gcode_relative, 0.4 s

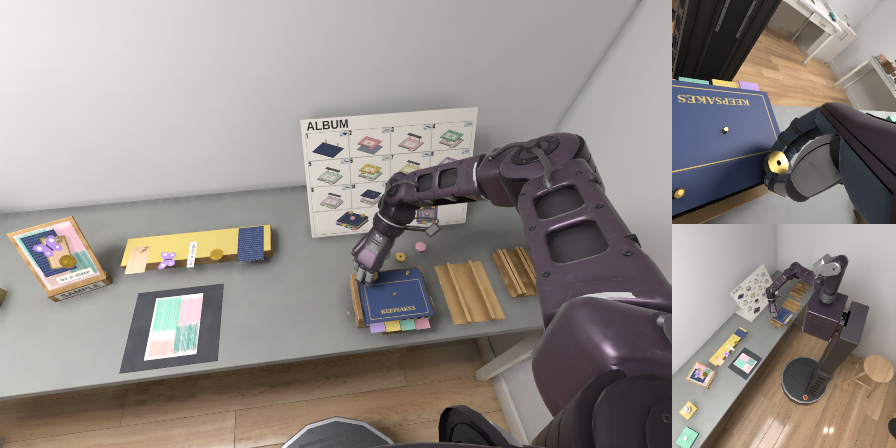R 426 -177 932, 0 0 -100, -58 82 0, 18, tips 11 23 104, 20 55 105, 5 54 105, -8 34 55, -18 33 49. Base. Camera 123 -20 1576, 57 -14 -81, -24 -97 0

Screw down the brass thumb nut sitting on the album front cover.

G91 G1 X-0.4 Y1.0 Z0.3 A-0.1 B0.2 C-48.1 S2.6
M100 (thumb) 1.4 2.2 -0.5
M100 (index) -0.5 -1.0 -0.2
M100 (middle) 0.0 -2.1 -0.5
M100 (ring) 0.0 0.0 -1.3
M100 (little) 0.8 1.1 -1.3
